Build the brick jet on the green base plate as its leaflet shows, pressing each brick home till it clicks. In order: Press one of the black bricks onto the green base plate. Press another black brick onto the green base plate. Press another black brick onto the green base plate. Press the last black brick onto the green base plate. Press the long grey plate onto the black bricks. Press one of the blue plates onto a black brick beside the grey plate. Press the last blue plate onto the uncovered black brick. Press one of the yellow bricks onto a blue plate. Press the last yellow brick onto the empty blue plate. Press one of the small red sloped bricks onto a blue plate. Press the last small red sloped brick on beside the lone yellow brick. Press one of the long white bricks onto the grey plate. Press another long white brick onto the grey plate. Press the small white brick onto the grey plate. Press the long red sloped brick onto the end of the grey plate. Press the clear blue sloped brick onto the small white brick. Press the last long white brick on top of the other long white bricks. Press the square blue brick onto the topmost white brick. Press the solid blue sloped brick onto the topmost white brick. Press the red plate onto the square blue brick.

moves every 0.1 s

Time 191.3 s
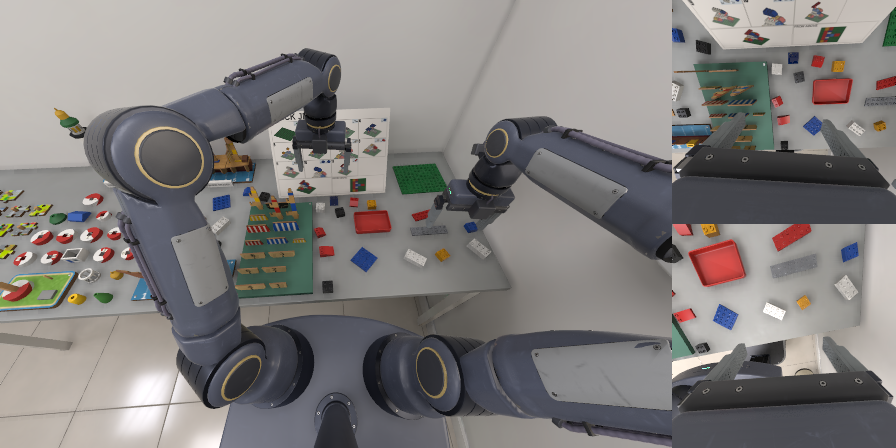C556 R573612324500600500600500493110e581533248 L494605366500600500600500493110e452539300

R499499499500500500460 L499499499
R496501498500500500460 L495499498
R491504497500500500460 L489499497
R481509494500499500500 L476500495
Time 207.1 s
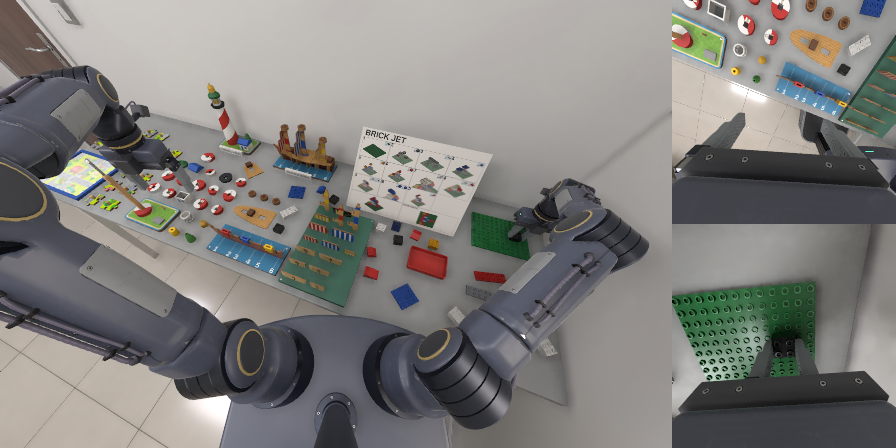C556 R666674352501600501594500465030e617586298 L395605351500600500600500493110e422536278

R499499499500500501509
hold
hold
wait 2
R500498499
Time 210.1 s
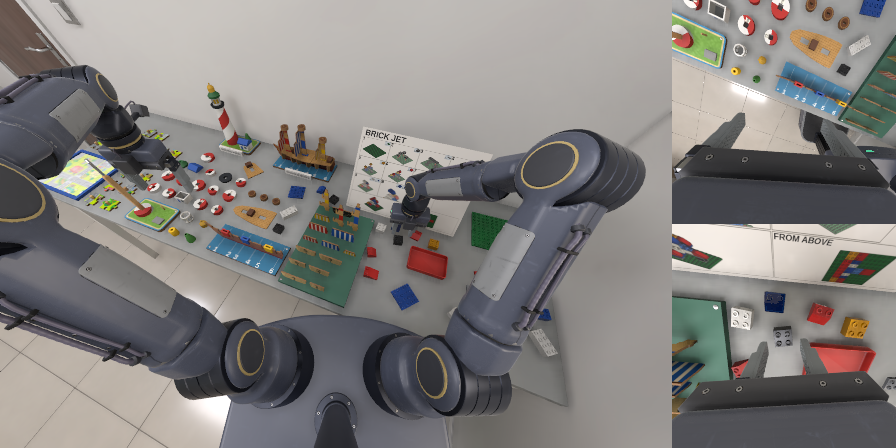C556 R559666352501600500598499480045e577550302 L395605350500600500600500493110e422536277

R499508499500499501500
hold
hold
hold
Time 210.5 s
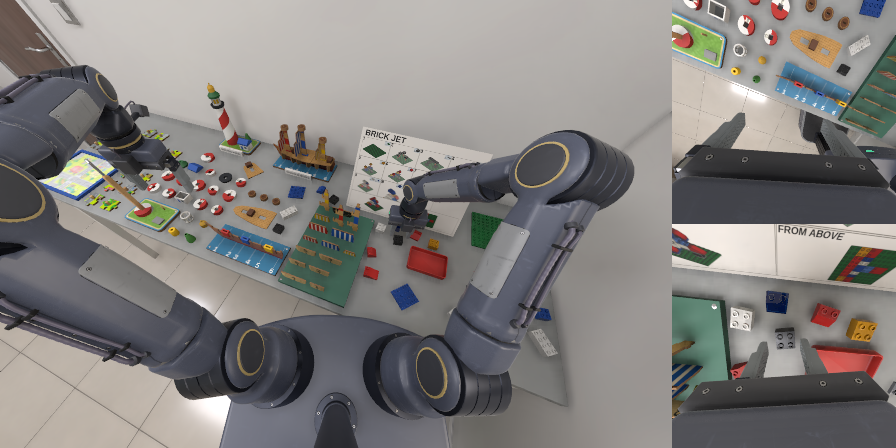C556 R558668352500600500598500481045e577551303 L395605350500600500600500493110e422536277

R501503499
R501508498
R501513497
R501516497
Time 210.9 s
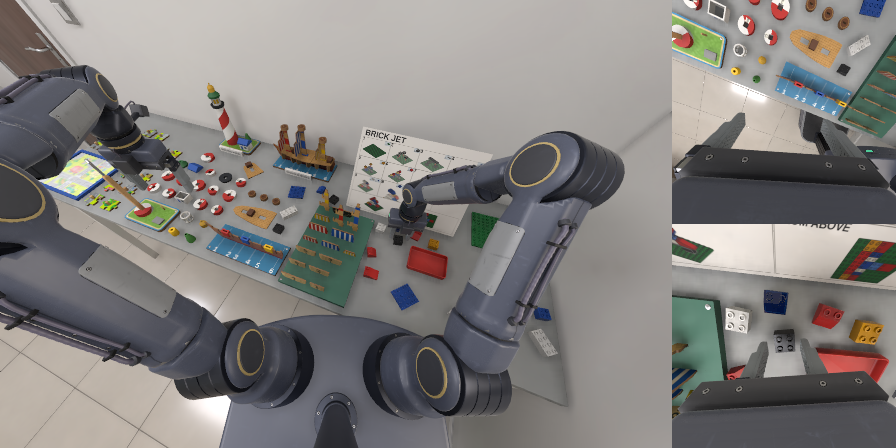C556 R559672352500600500598500481045e577552304 L395605350500600500600500493110e422536277

R501514498
R501509498500500500460
R501503500500500500460
R500502500500500500460
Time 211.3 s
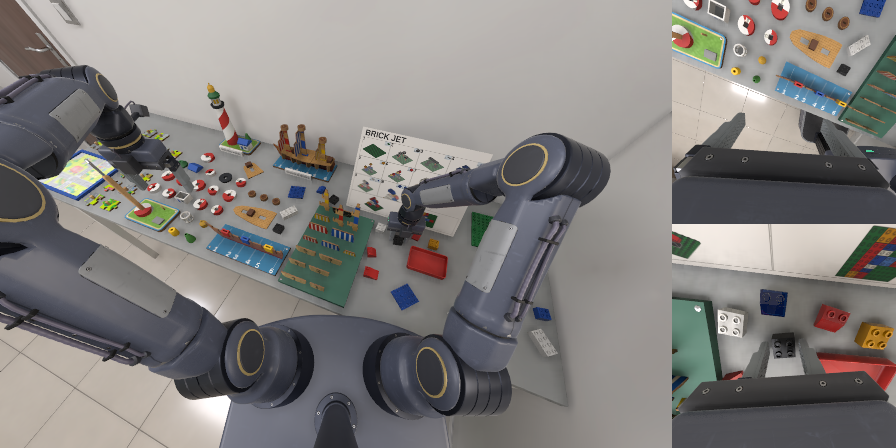C556 R559676351500600500598500481034e576555307 L395605350500600500600500493110e422536277

R500501500501500500460
R500500499501500500469
R501500499500500500500
hold
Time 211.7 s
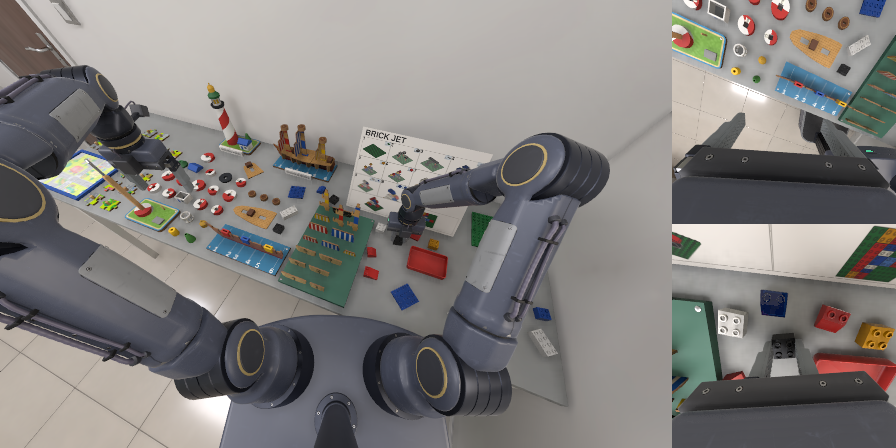C556 R559676351500600500598500481030e576555307 L395605350500600500600500493110e422536277

hold
hold
R500493499
R502485500
R511475501
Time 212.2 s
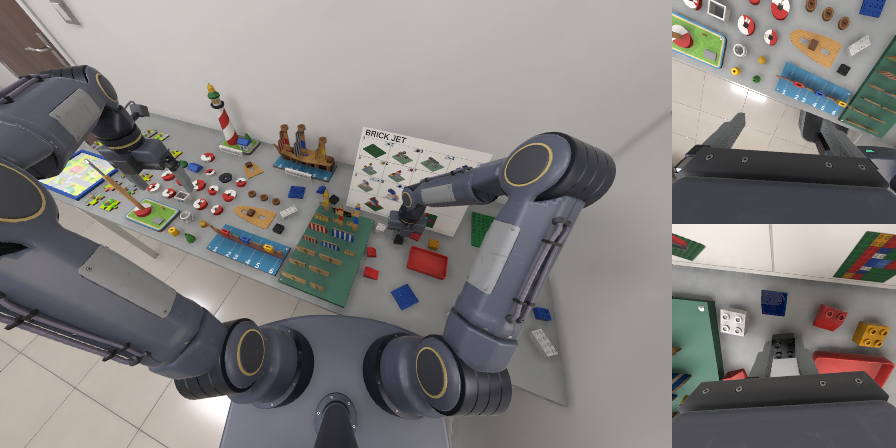C556 R559673351500600500598500481030e577553305 L395605350500600500600500493110e422536277

R524469502500501500500
R538469504500502500500
R549473505500503500500
R552477505500503500500
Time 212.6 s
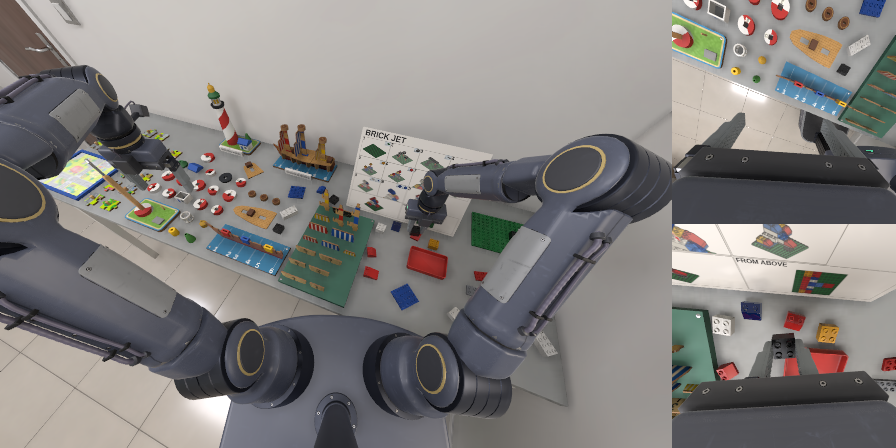C556 R573661353500600500598500478030e584549296 L395605350500600500600500493110e422536277

R553477506500503500500
R554477506500503500500
R553478505500503500500
R553477505500503499500
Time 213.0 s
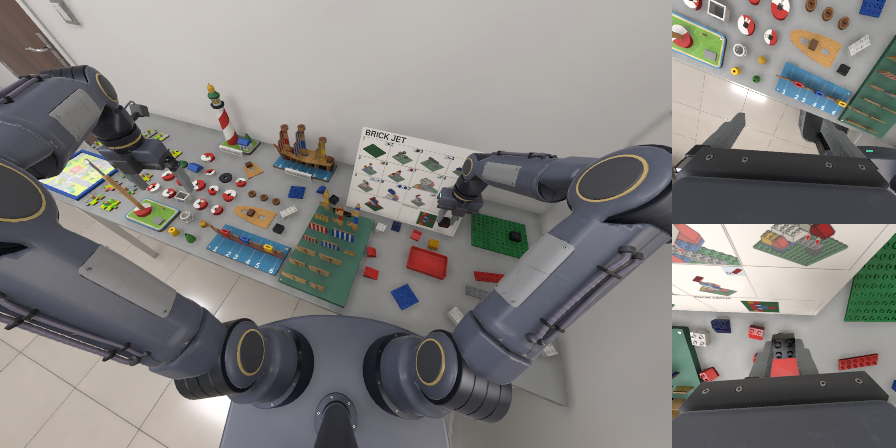C556 R596652355499600500597501474030e590549291 L395605350500600500600500493110e422536277

R552477506500503499500
R553477506500503500500
R553480505500503500500
R554487505500503499500
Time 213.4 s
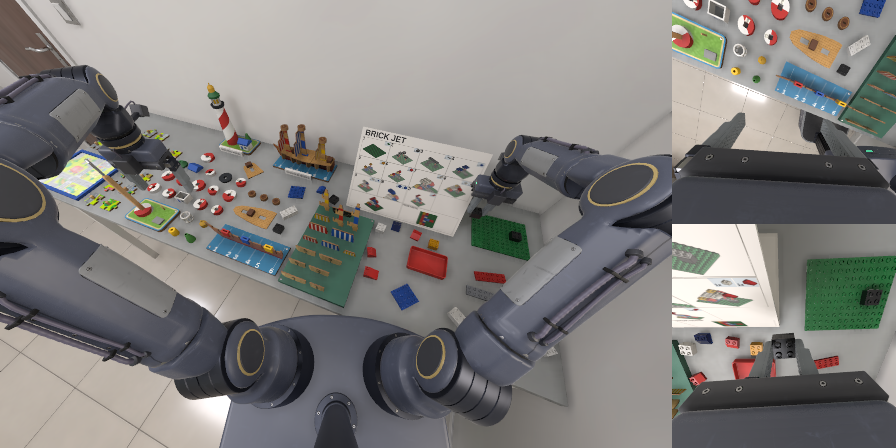C556 R618642358499600500595501470030e596552290 L395605350500600500600500493110e422536277

R552499506500503499500
R546518505
R537536504501502500500
R527546503501502500500
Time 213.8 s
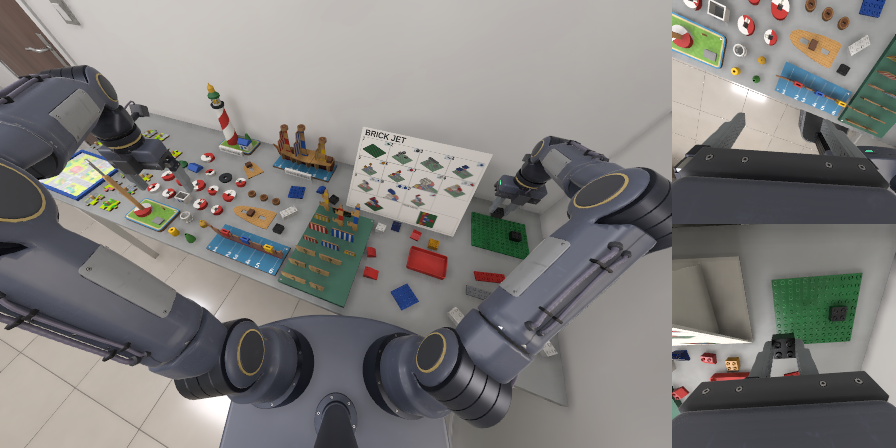C556 R637649360500600500594500467030e602562295 L395605350500600500600500493110e422536277

R520548502
R512541501
R506532500
R502524499
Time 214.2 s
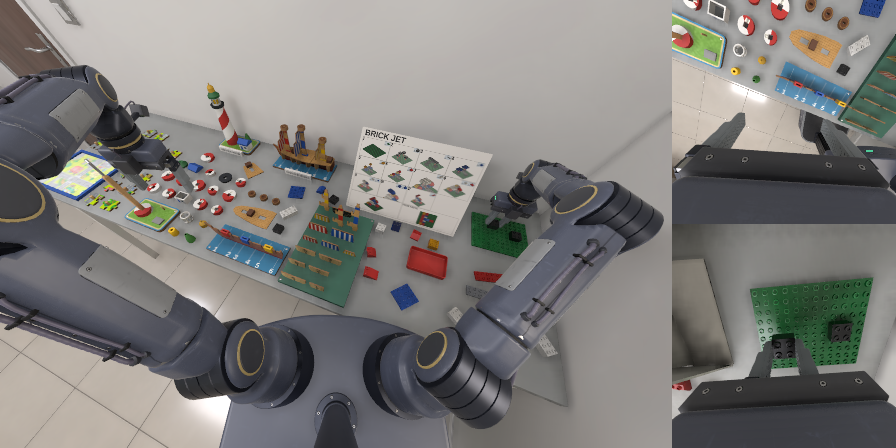C556 R643666360500600500594500466030e607572300 L395604350500600500600500493110e422536277

R500518499
R499509499
hold
hold
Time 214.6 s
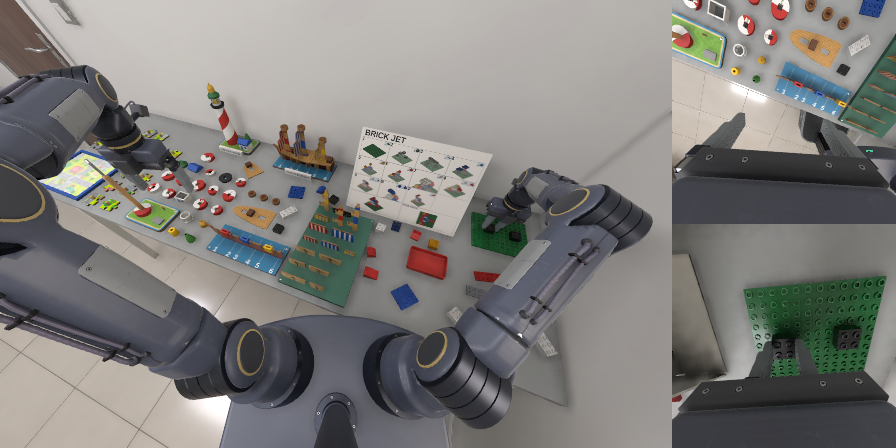C556 R643671360500600500594500466030e608575301 L395604350500600500600500493110e422536277

hold
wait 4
R500500500
R500501501500501500500
R499502501
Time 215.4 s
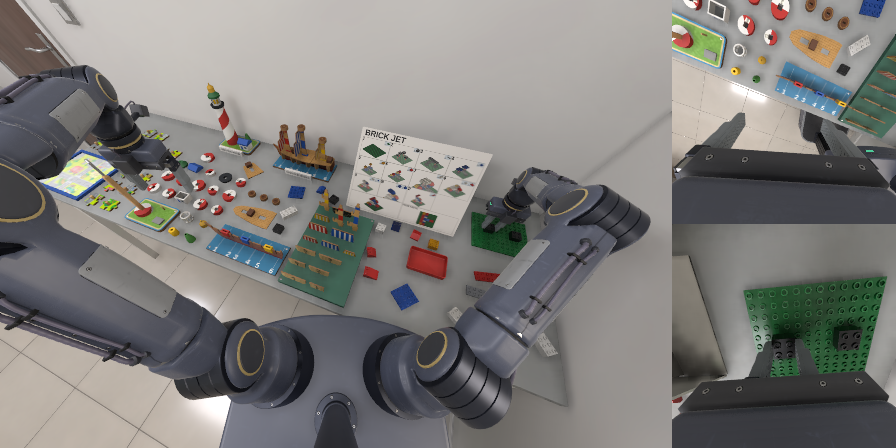C556 R643672361500600500594500465030e608575302 L395605350500600500600500493110e422536277

R499502500
R499502499
R500503499
R500503499
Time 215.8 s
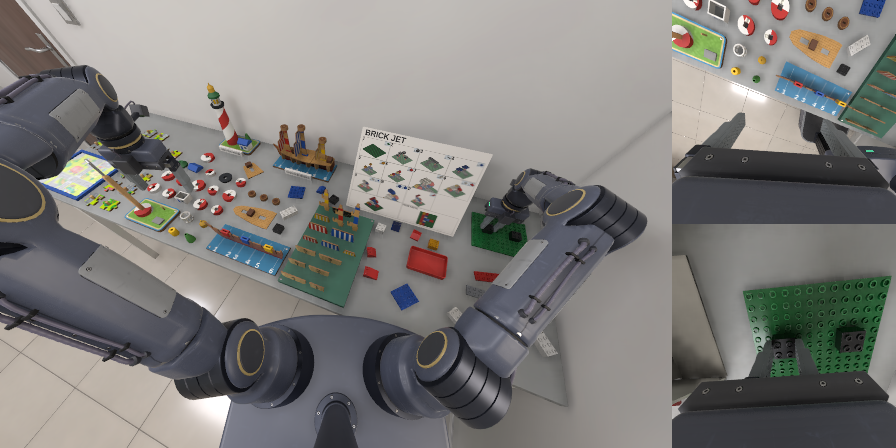C556 R643673361500600500594500465030e608576302 L395605350500600500600500493110e422536277

R500503499
R499506499
R499509498
R498512498
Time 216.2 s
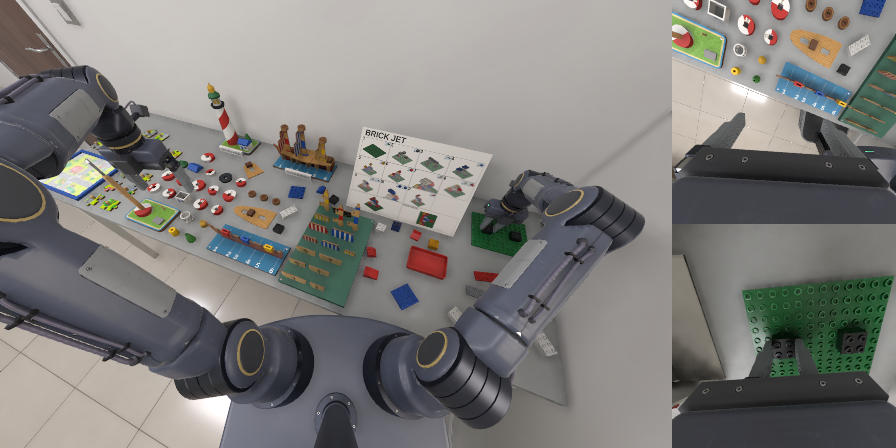C556 R643674361500600501594500465030e608577303 L395605350500600500600500493110e422536277

R498512497
hold
hold
R499506498
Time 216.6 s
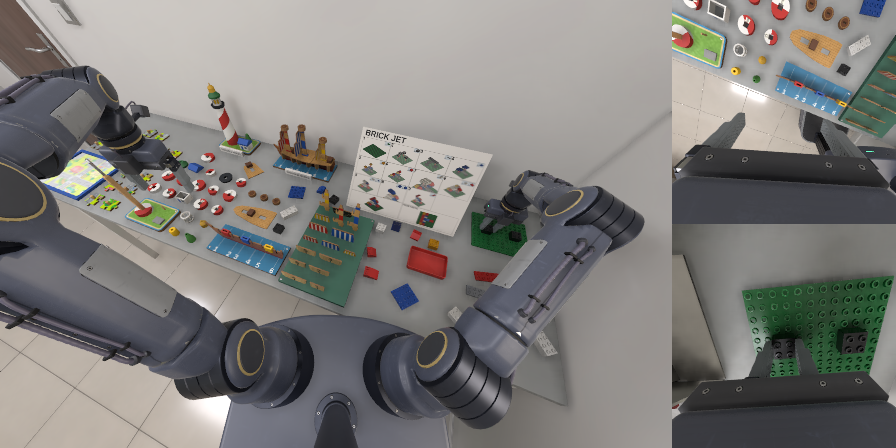C556 R644674361500600501594500465030e609577303 L396605351500600500600500493110e422536278

R500500499499500500510
R500499499499500500509
hold
hold
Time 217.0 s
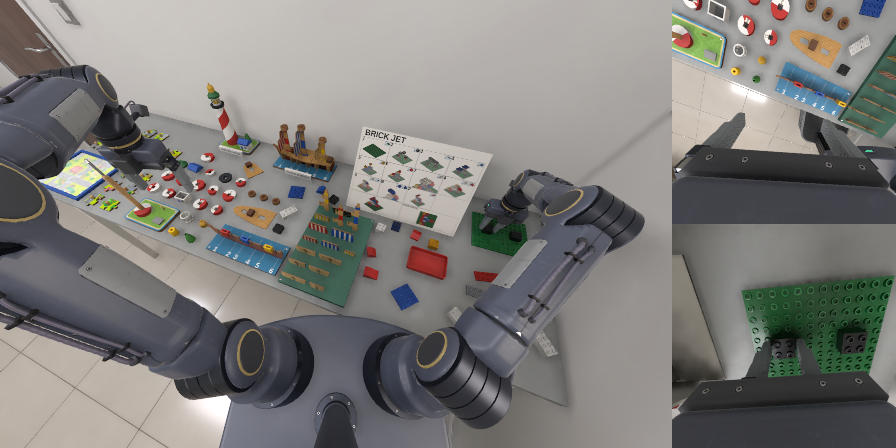C556 R643674361500600500594500465039e608577302 L395604350500600500600500493110e422536277

hold
hold
R499498500
R499493500
R499485500e501495495
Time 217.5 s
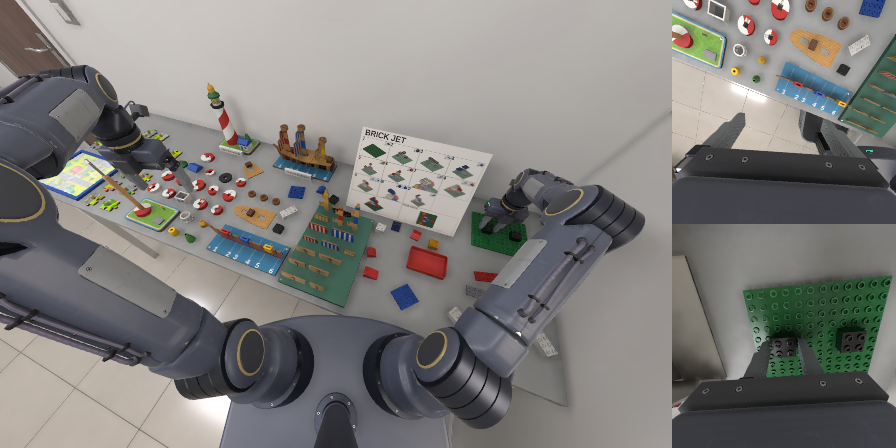C556 R643673361500600500594500465039e608576302 L395604350500600500600500493110e422536277

R497471500e499487492
R495459500501500501506e494480491
R491450501e490476491
R488447502500501500500e488477491
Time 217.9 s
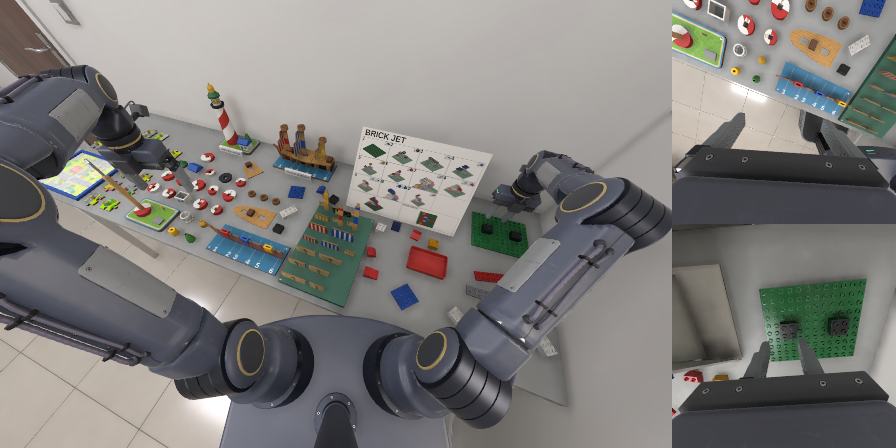C556 R641655362500600501594501465039e606568298 L395604350500600500600500493110e422536277

R485445503
R483447503500501500500
R477457505500501500500
R469468507499502500500
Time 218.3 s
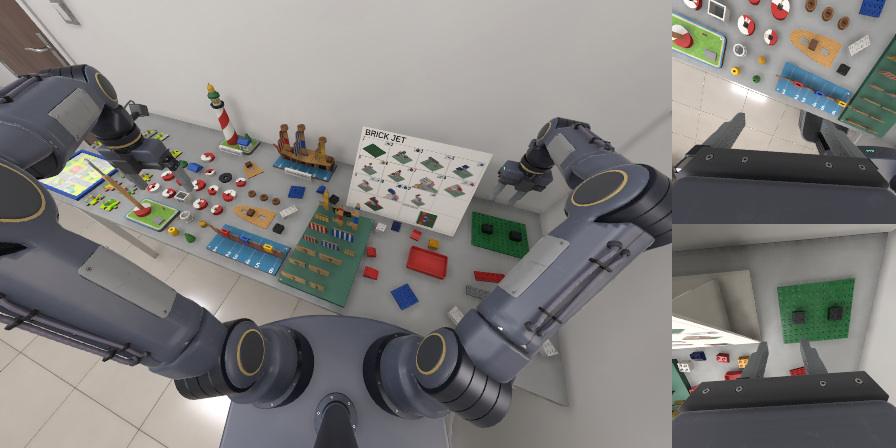C556 R632635364500600501593500463045e600559295 L395604350500600500600500493110e422536277

R458480510499503500500
R451490512500503500500
R445497514500503500500
R445501514500503501500
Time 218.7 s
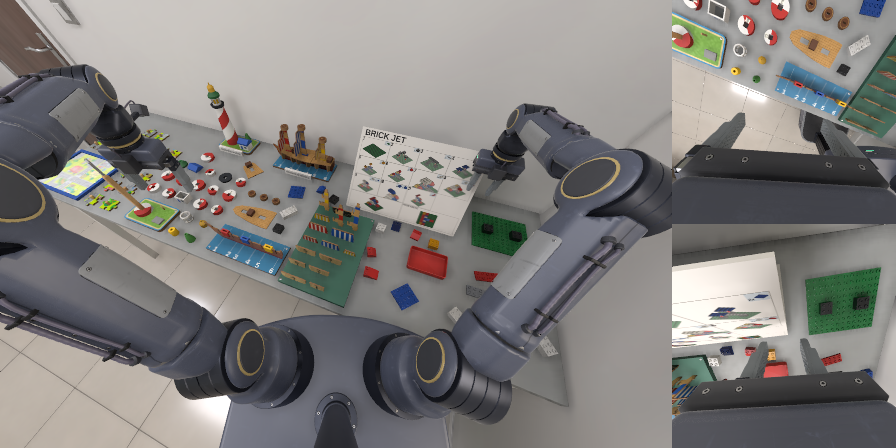C556 R612631370501600500591499459045e592554296 L395604350500600500600500493110e422536277

R445505514500503501500
R446508513500503500500
R446509513500503500500
R446510514501503500500
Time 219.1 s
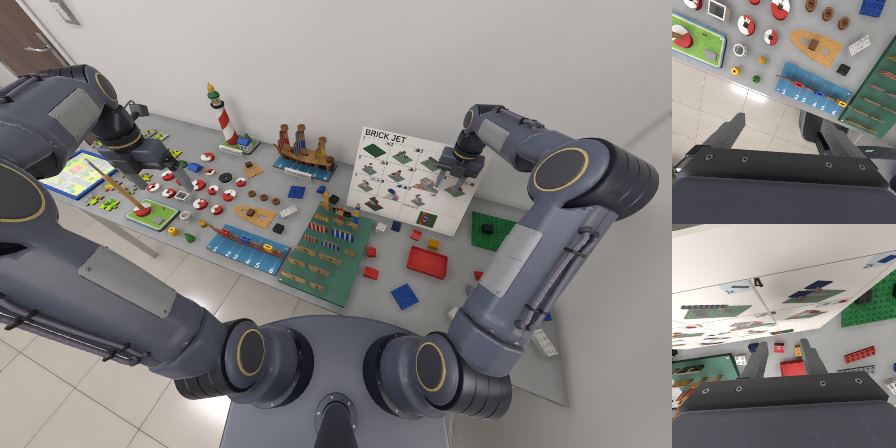C556 R589635376500600500589500455045e584553301 L395604350500600500600500493110e422536277

R446510514501503501500
R447510514500503501500
R448510513500503500500
R447510513500503500500
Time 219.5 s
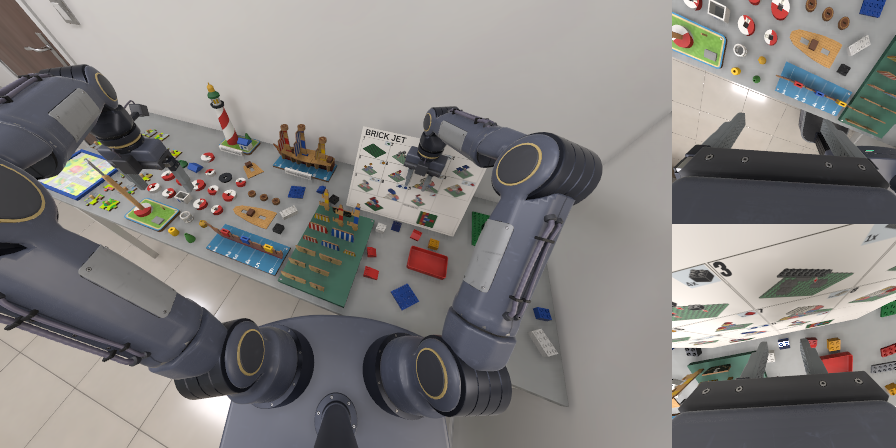C556 R567639383500600500587500451045e575555308 L395604350500600500600500493110e422536277

R446510513500503500500
R447510514500504500500
R446510513501503501500
R447510513501503501500
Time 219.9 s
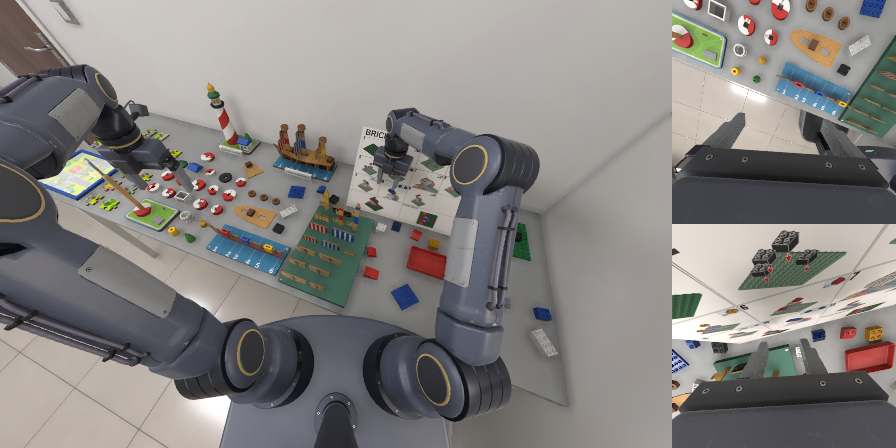C556 R544644389500600500585500447045e563560315 L395604350500600500600500493110e422536277

R447511513501503500500
R449512513500503500500
R450515513500503500500
R451518513500503500500
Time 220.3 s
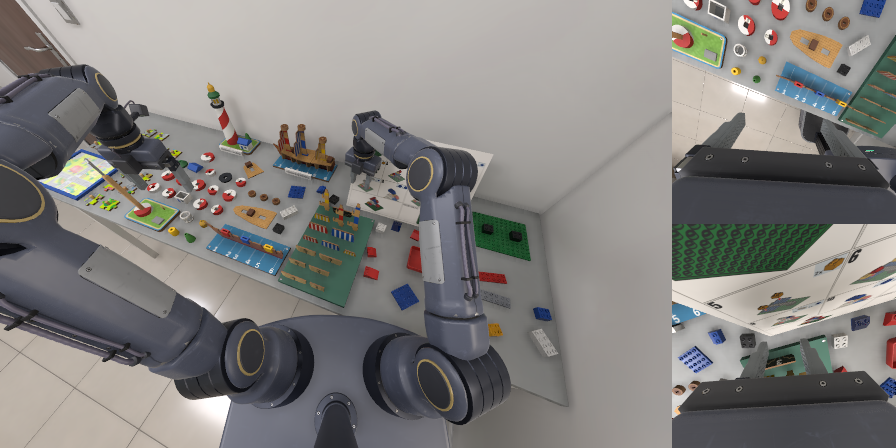C556 R523650395501600500582499443045e549570323 L395604350500600500600500493110e422536277

R453524512501503501500
R456529511501503501500
R462530509
R467529508500502500500
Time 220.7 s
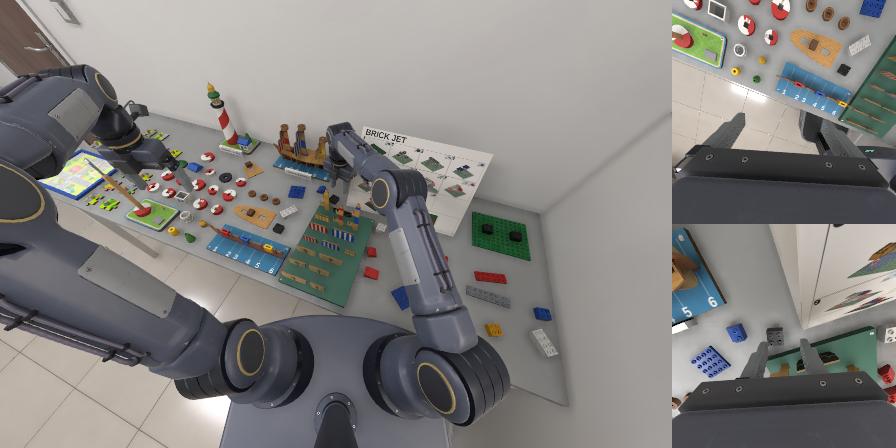C556 R505662400500600500580500440045e535587328 L396604350500600500600500493110e423536277

R481522505
R493517501
R500507500
hold
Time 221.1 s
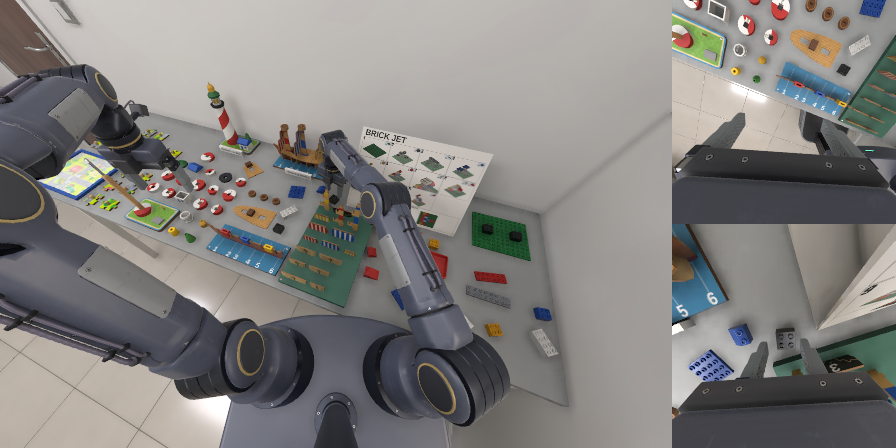C556 R501668402500600500580500439045e530597329 L396604350500600500600500493110e423535277

hold
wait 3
R502499498
hold
R502499498
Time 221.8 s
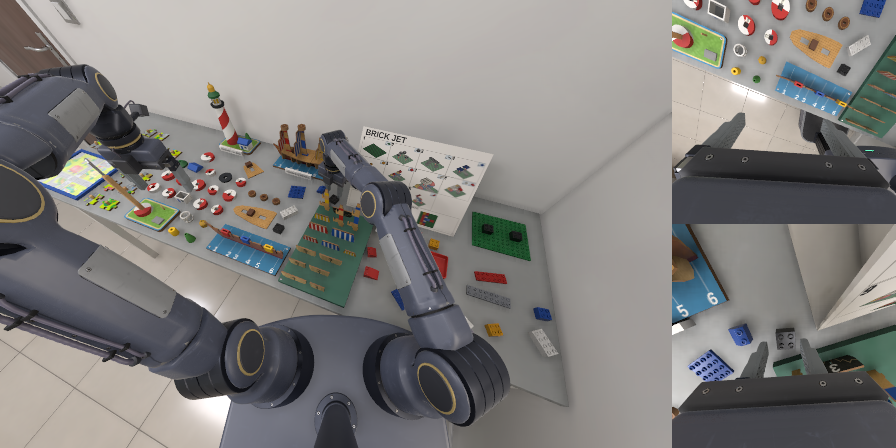C556 R501668401500600500580500439045e530596329 L396604350500600500600500493110e423536277

hold
hold
R501502497
R501507496501501500500
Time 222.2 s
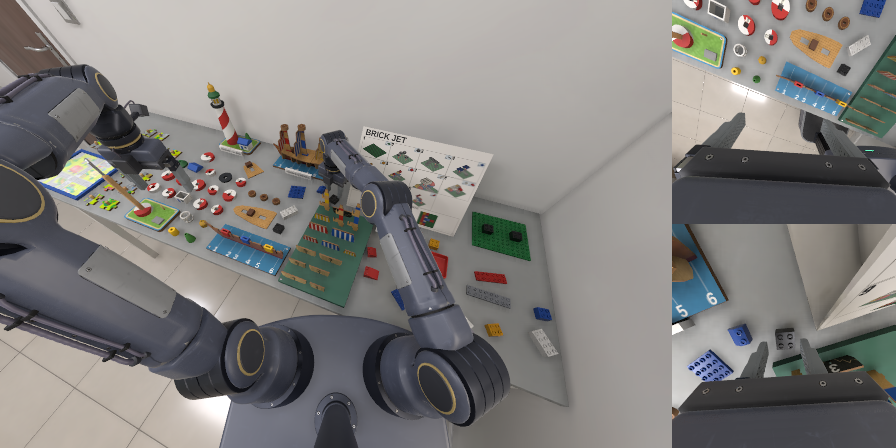C556 R502668401500600500580500439045e530596329 L396604350500600500600500493110e423536277

R501513496
R501516496
R501514497
R501509498500500500460
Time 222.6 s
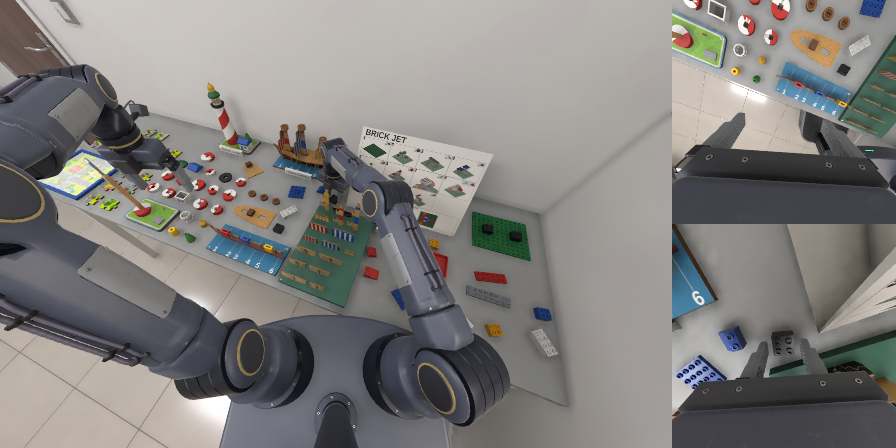C556 R502674400500600500579500439045e531596329 L396604350500600500600500493110e423536277

R501504499500500500460
R501501500500500501460
R501500500500500501463
R501499499
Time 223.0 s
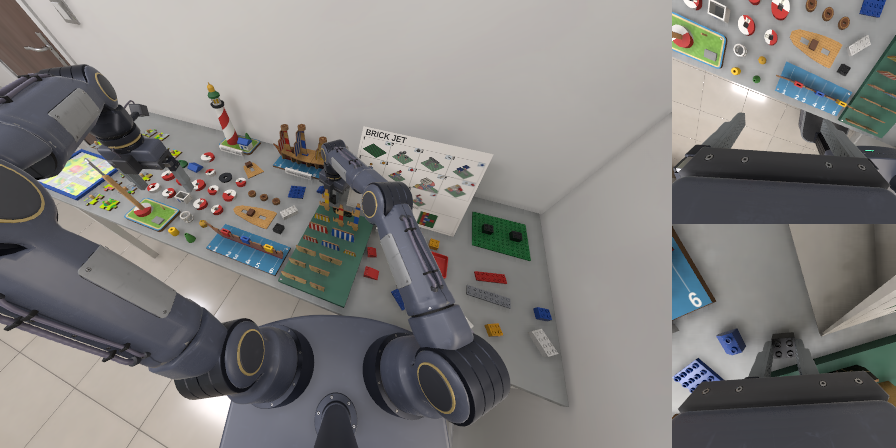C556 R502675401500600500579501439030e531597330 L396604350500600500600500493110e423536277

hold
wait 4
R501493498
R502484498
R507470498
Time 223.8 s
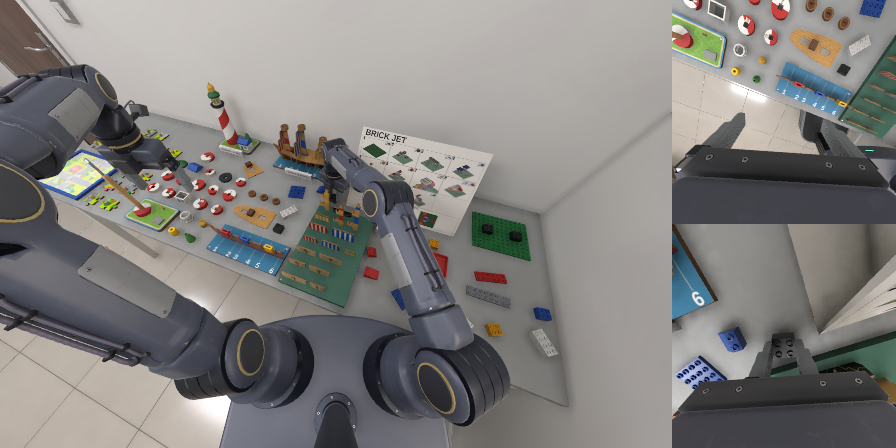C556 R502673400500600500579500439030e531595329 L396604350500600500600500493110e423536277

R513459497
R521450495500499500500e519465494
R527450493
R536454492500498500500
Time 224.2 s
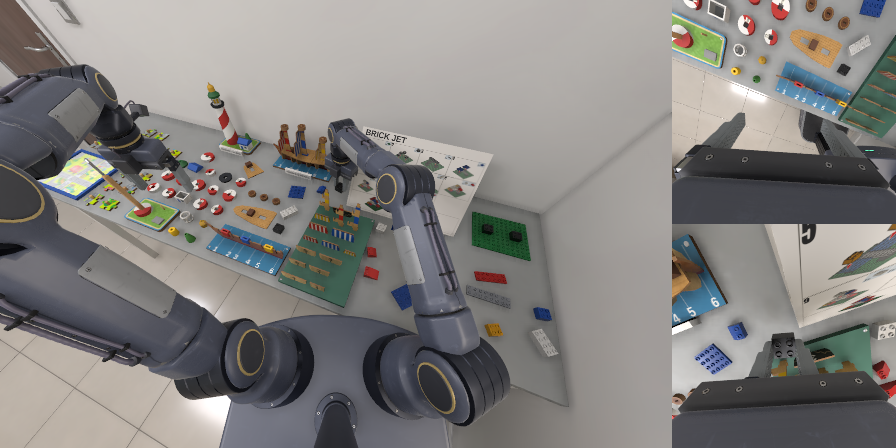C556 R509654399500600501580501439030e538581327 L396604350500600500600500493110e423536277

R542460491500497500500
R549468490500497499500
R553474489499497499500
R554478489499497500500
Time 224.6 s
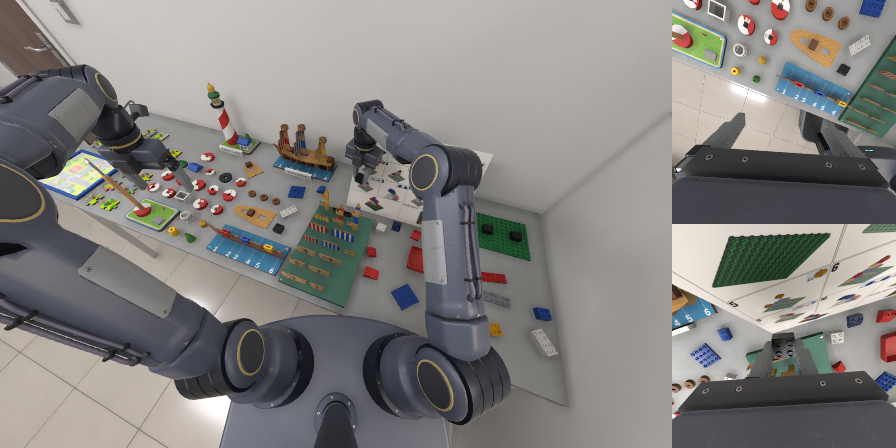C556 R528640395500600501582500443030e551567321 L396604350500600500600500493110e422536277

R555478489500497500500
R555479488500497500500
R555480488500497500500
R554480489500497500500
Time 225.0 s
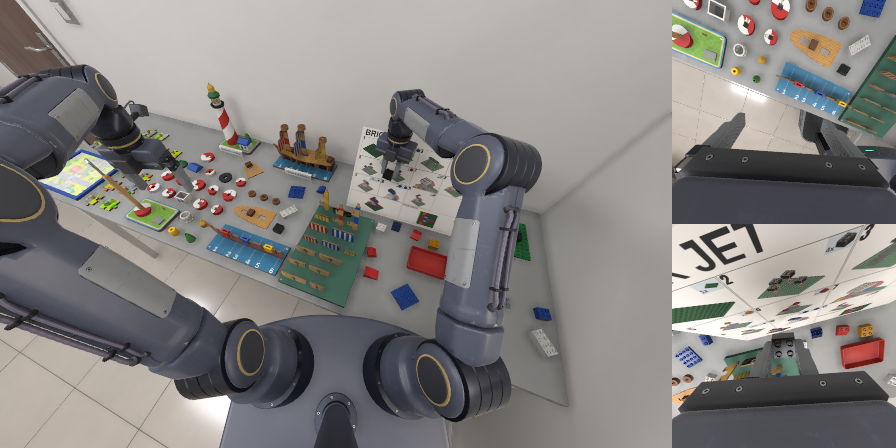C556 R551632390500600501585501447030e564558314 L395604350500600500600500493110e422536277

R554480489500497500500
R554480489500497500500
R553480489500497500500
R554479489500497499500
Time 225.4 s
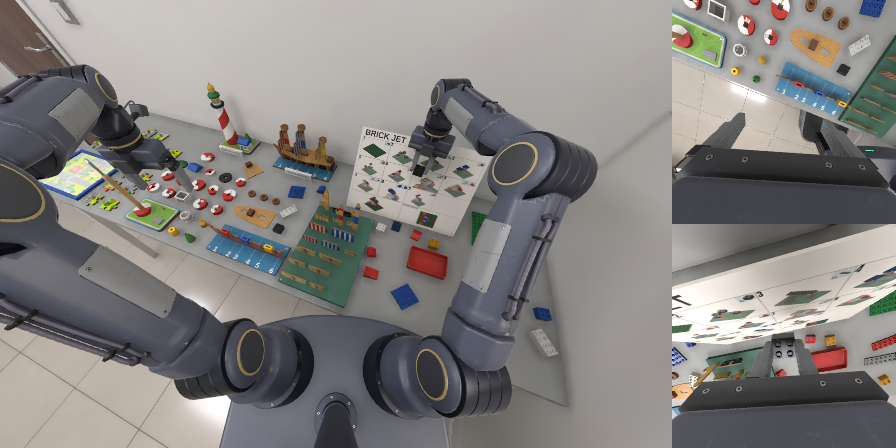C556 R573624386499600501587501451030e574554307 L395604350500600500600500493110e422536277

R554480489500497499500
R555480489500497500500
R554481489500497500500
R555480489500497500500
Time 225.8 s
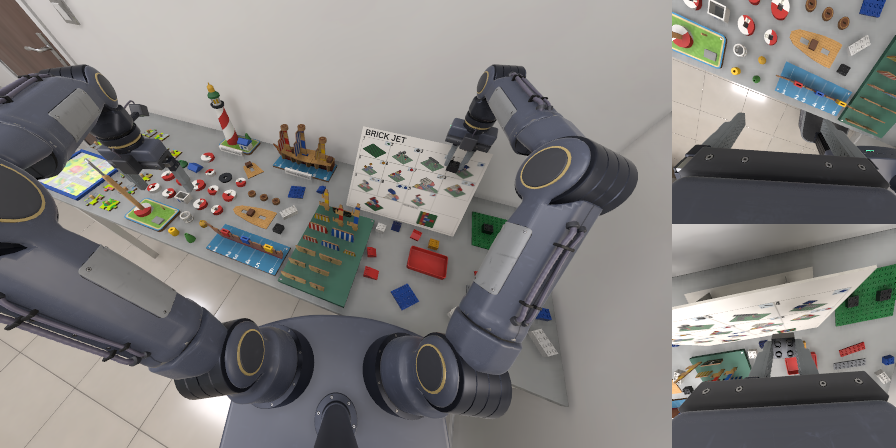C556 R596615381499600501589501455030e582554303 L395604350500600500600500493110e422536277

R554481489500497499500
R554484489500497499500
R553490489499497500500
R551504489499497500500
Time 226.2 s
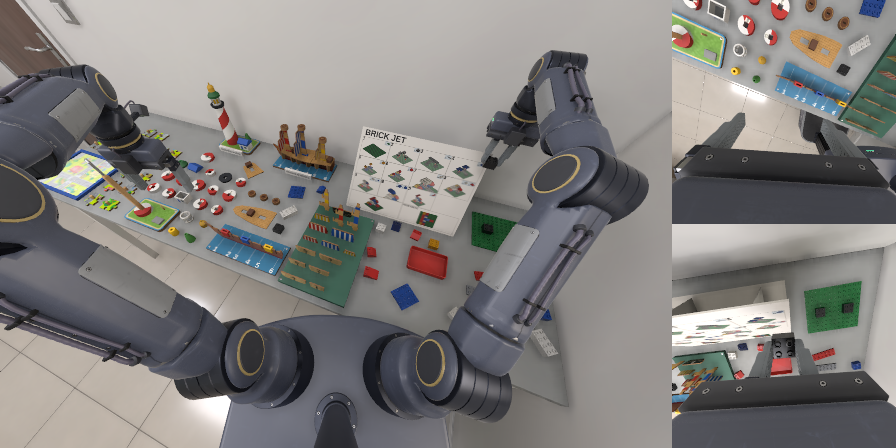C556 R618609377500600500591501459030e590559304 L395604350500600500600500493110e422536277

R546520490500497500500
R539534492
R534542493500498499500
R529549494500498499500
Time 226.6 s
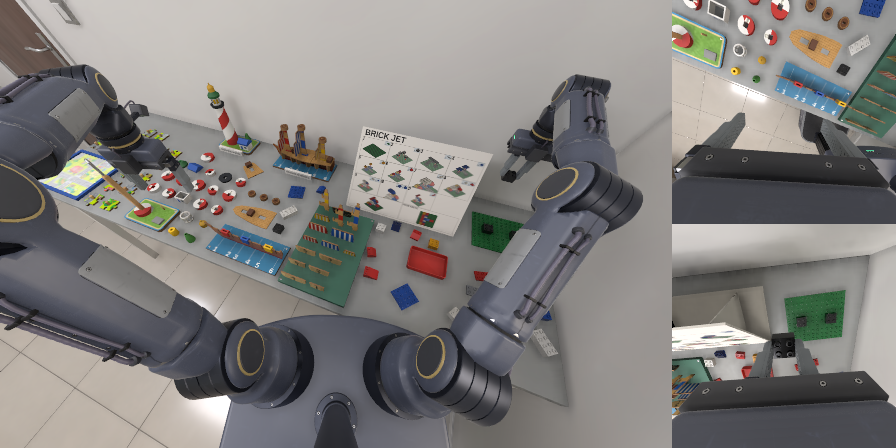C556 R635621373499600500592500462030e598567305 L395604350500600500600500493110e422536277

R525552495
R520552496501499500500
R518554496
R517555496e516526503
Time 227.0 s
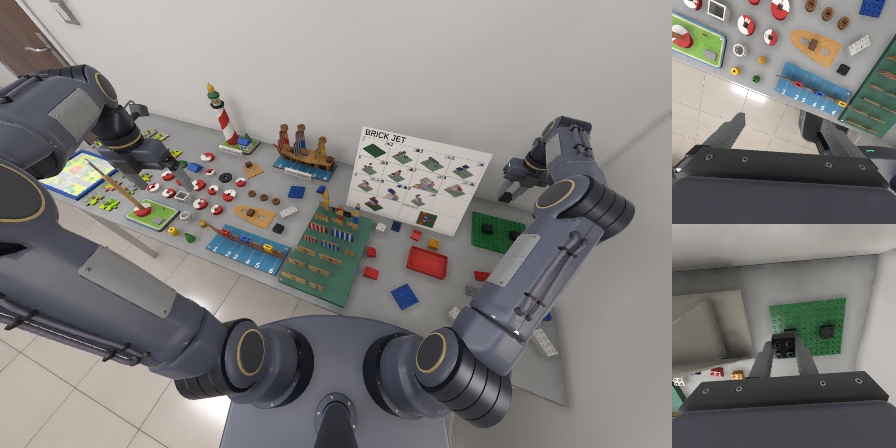C556 R645644371499600500593501464030e604575305 L395604350500600500600500493110e422536277

R516555496500499500500
R513550497
R510542498
R506530498
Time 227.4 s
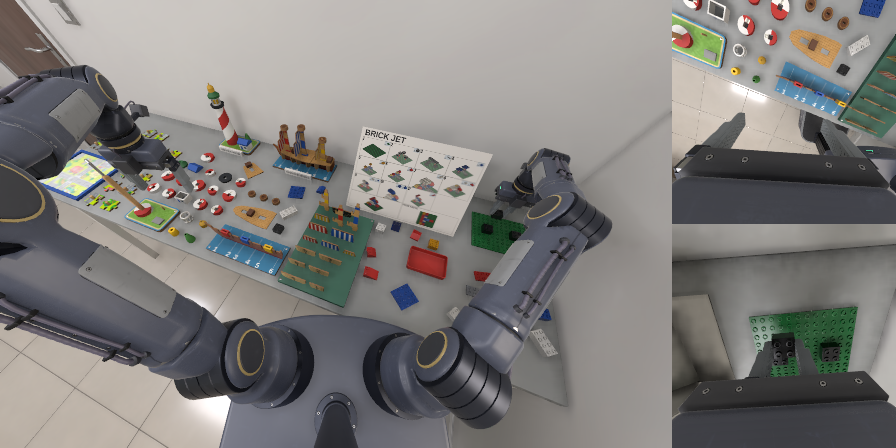C556 R651666370499600500593501465030e609587307 L395604350500600500600500493110e422536277

R503519498
R500509499
hold
hold
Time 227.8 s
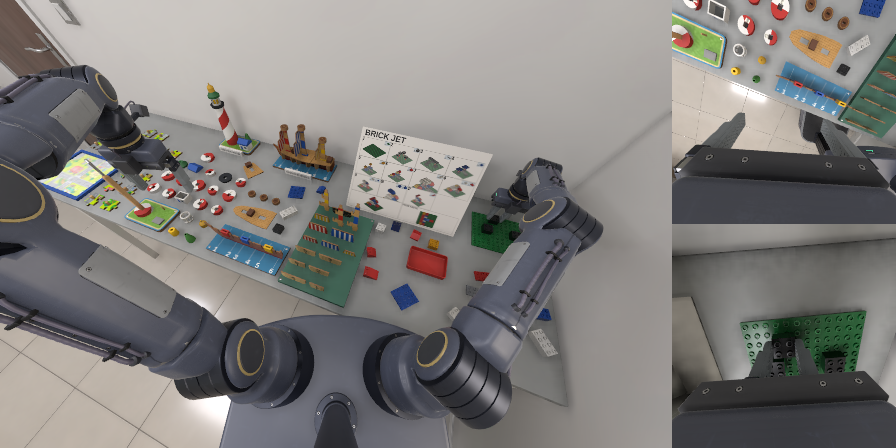C556 R651671370499600500593501464030e609590308 L395604350500600500600500493110e422536277

hold
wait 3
R498498500
hold
hold
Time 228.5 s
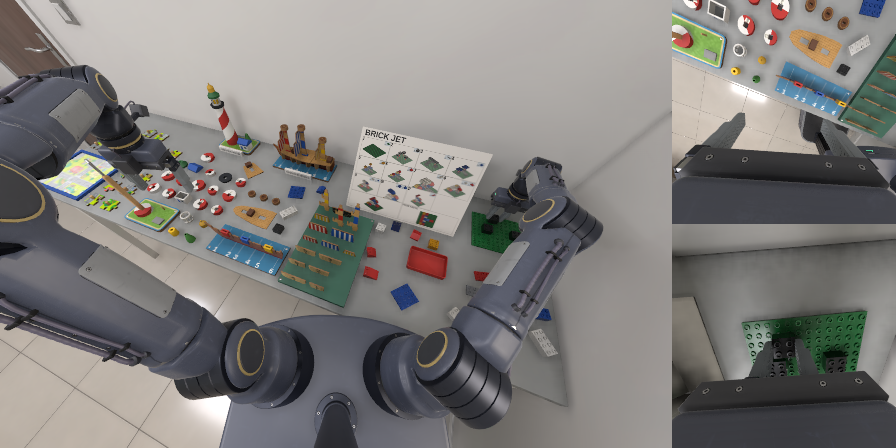C556 R651671370499600500593501464030e609590308 L395604350500600500600500493110e422536277

hold
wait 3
R500501499500499499500
R500502500
R500502500
